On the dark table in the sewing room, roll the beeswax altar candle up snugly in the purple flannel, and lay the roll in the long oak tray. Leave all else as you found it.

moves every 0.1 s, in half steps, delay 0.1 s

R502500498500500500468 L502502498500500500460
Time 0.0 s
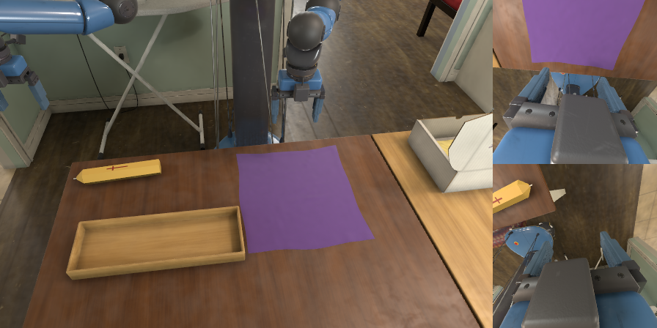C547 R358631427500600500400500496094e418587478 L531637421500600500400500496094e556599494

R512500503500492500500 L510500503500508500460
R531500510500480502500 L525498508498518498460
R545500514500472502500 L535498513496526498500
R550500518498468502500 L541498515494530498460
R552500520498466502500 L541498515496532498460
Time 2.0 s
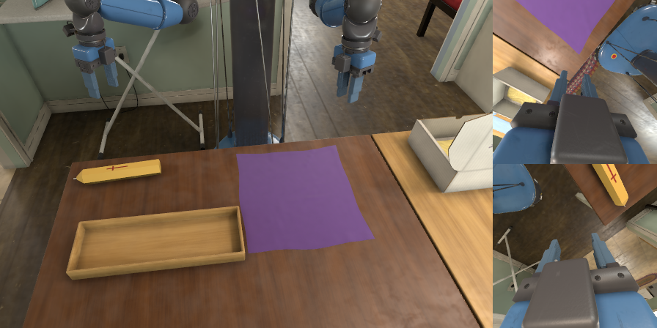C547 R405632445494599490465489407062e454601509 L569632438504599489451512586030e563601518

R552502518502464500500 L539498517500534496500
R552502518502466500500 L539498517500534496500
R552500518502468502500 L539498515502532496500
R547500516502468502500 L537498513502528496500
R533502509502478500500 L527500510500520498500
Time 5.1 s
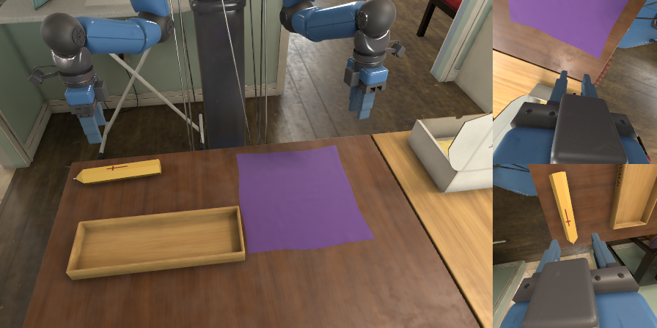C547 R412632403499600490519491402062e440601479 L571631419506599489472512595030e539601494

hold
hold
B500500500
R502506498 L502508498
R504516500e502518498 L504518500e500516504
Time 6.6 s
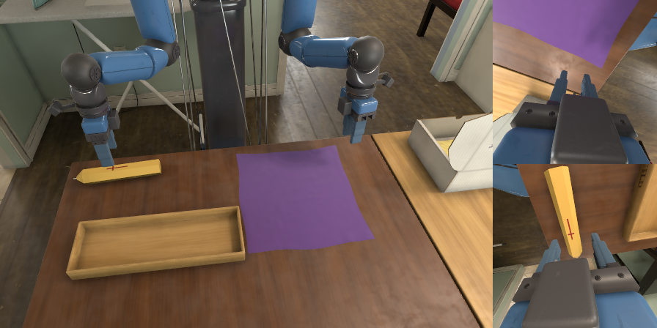C547 R413653404499599490519490402062e441620480 L571652420506599489472512595030e539621495

R502530498e500540496 L502532498e500540500
R504516498e500530494 L502518498e500528500
hold
hold
hold
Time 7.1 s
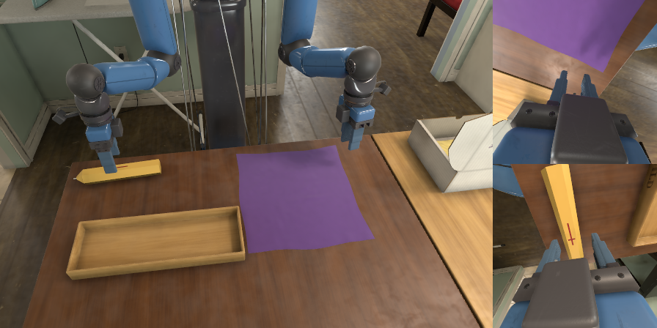C547 R413659403499599490519490402062e440628479 L571658420506599489472512595030e539629494

hold
R502518502504500498500
R504536506508500497500
R504548504
R502552500504500498500
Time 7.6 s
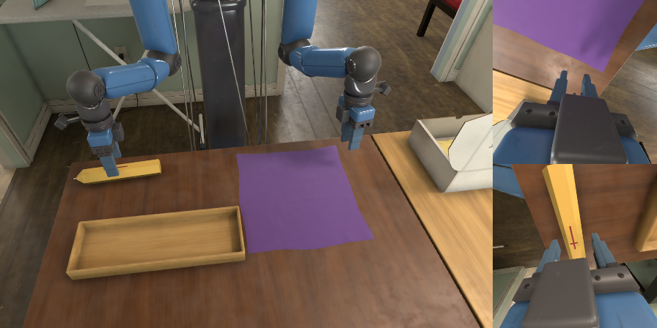C547 R413664404501600494519494402062e440628479 L571658420506599489472512595030e539629494

R502548500
R502538498
R504522498
hold
hold
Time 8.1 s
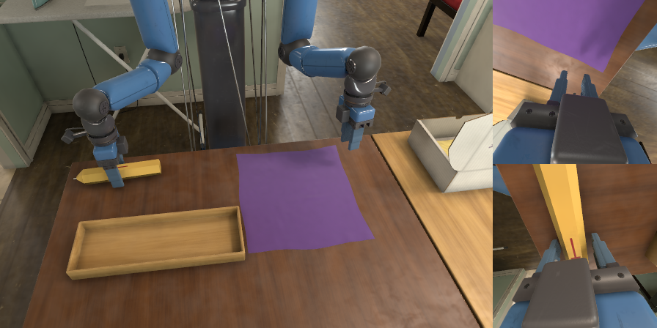C547 R413674404501600495519495402062e441628481 L571658420506599489472512595030e539629494

R502500498500500502466
hold
hold
hold
hold
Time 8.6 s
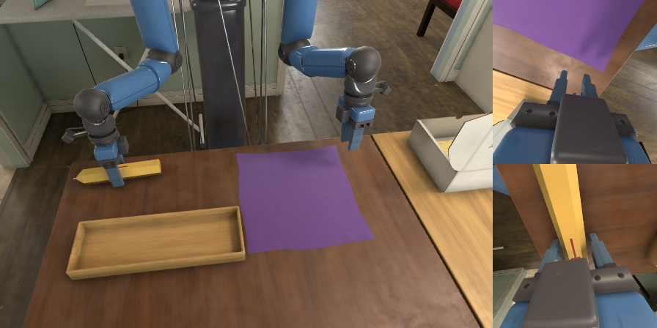C547 R413674404501600495519495402049e441628481 L571658420506599489472512595030e539629494

hold
hold
hold
R506476496496502500500
R514448495494502502500 L502504500500502500500
R532428494490500503500 L502502500500504500500
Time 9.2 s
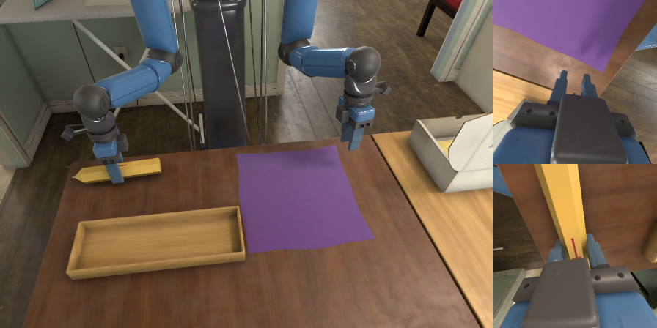C547 R414670404501600493518493402043e441628481 L571658420506599489472512595030e539629494

R553422494488500503500 L502502498500506500500
R579444494492502499500 L504502498500506500500
R601474491498502496500 L502502498500504500500
R611492492500500494500 L502502498502504500500
R613498490500500494500 L502504498502506500500
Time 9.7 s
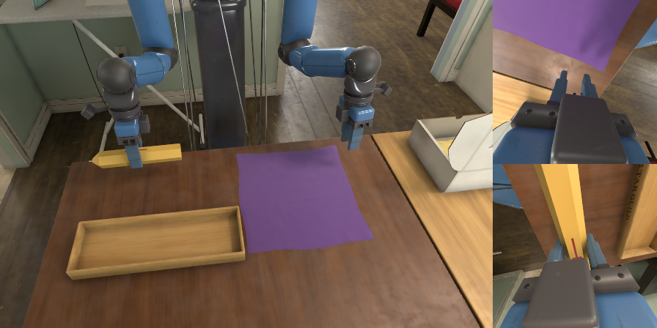C547 R433656403500599486517486402043e437627485 L571658420506599489477512596030e539629494

R613500492500502494500 L502504498500506500500
R613502492500502494500 L502502500500506500500
R613504492501502492500 L502502500500506500500
R615504492 L502502498500504500500
R613504492502502496500 L502502498500504500500
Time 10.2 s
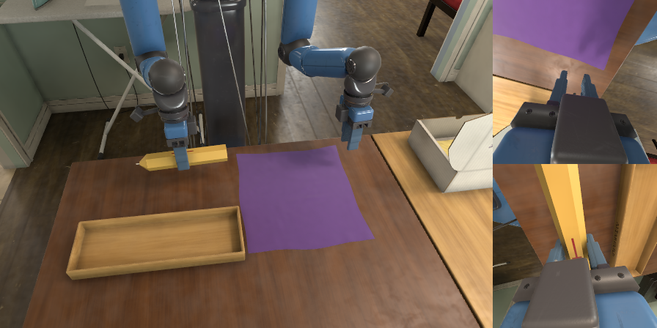C547 R463656401504599486515485402043e432628477 L571658420506599489482512598030e539629494

R613506492 L504502498500506500500
R611506492504502498500 L504504500502506500500
R611508494506502500500 L502502500502506500500
R611510494506502502500 L502502498
R611510492506502502500 L502502498500504500500
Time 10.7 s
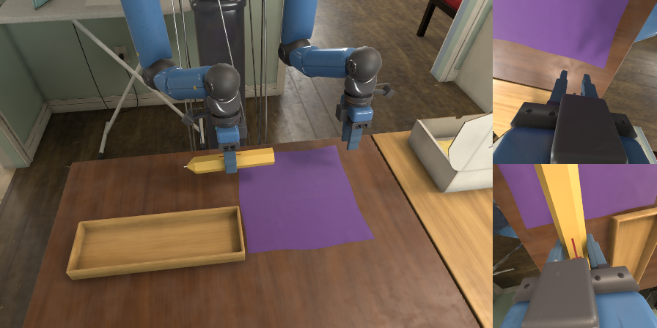C547 R493658399504599489513488402043e440629462 L571658420505599490487511599030e539629494

R613510492 L502502498500504500500
R611510492506500500500
R609516492506502502500 L502502498500502500500
R601522493506502502500
R579536494
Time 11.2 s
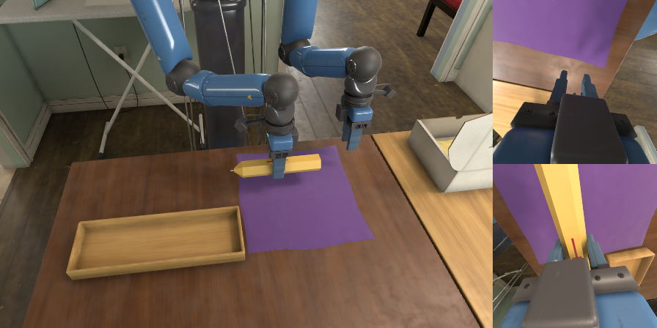C547 R522661398501600493512493401043e460624449 L571658420505599489490511599030e539629494

R555546494
R534552496500502500500
R522550496500502500519
R512530497 L502502500
R504510498
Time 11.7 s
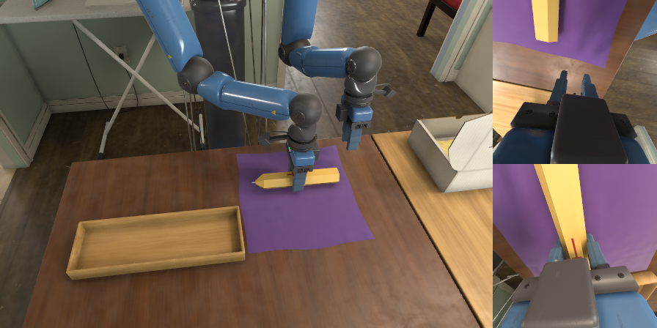C547 R533673397500600495511495401043e469620445 L571658420505599489490511599030e539629494

R502502498
hold
hold
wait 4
R500504498
hold
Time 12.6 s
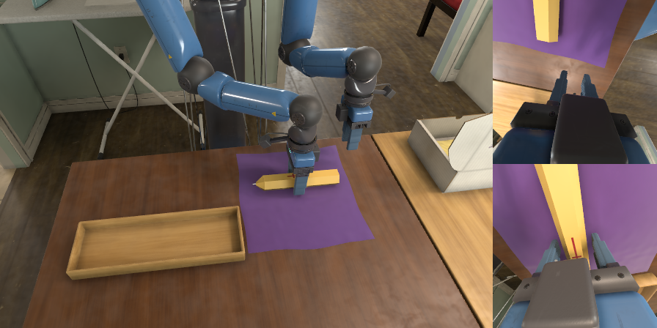C547 R534673397500600495511495401062e469620445 L571658420505599489490511599030e539629494

hold
hold
R502478500 L496506504500500502500
R500452506500500500468 L485510509502500502500
R482444523 L477514514504500502500
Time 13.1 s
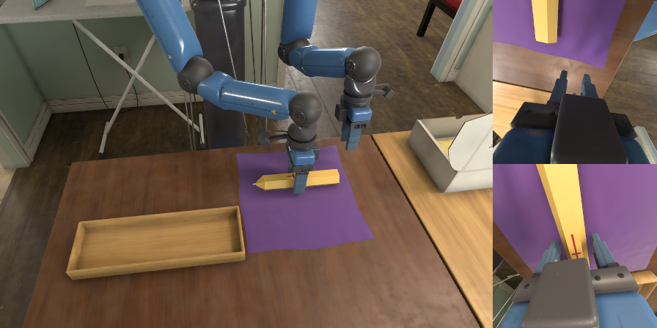C547 R533671397500600495511495401062e469620445 L571659420505599489490511599030e539629495

R459454543 L471516518504500502500
R440480560502500500500 L464520523504500504500
R427508571 L460522527506500504500
R422520575 L462520523
R427520573 L467518520504500502500
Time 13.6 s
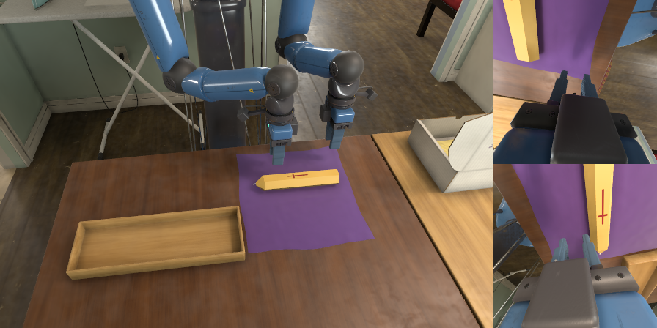C547 R521663410501600495511495401030e456626454 L562663426502600493489507599030e537628502

R437518562 L475516516504500504500
R453516545 L485512511
R476510522 L494508506502500502500
R496504506
hold
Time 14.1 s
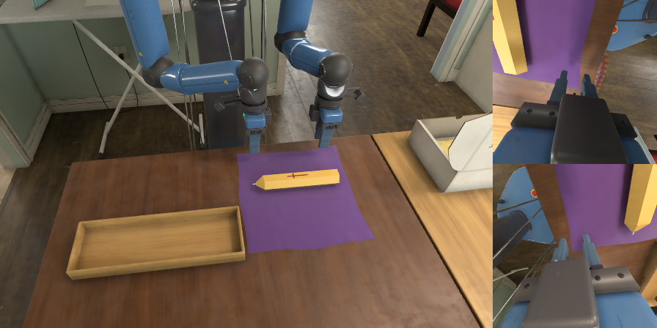C547 R505666425501600495511495401030e439629466 L555666431500600496489504599030e537627508

hold
R500520498502500500500 L502520498
R498540500504500500500 L500538500502500500500
R498546500 L498546504504498500500
R500540498502498500500 L500542502
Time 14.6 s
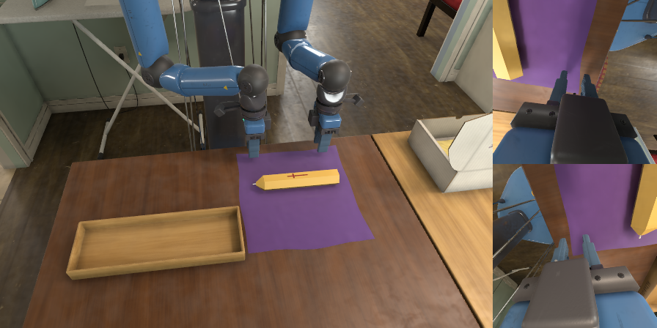C547 R505672425501600497511497401030e438629466 L555671431500600497489503599030e537626508

R500526496 L502526500
L502510500
hold
hold
R502510498500500502470 L502508500502500500471
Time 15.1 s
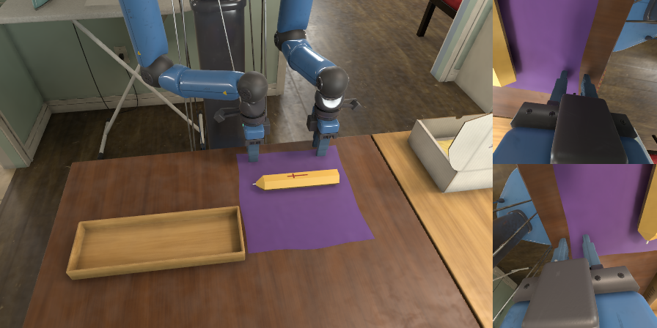C547 R505675425501600498512498401030e438629466 L554675431500600497488503599030e537626509

R502508498
hold
hold
hold
hold
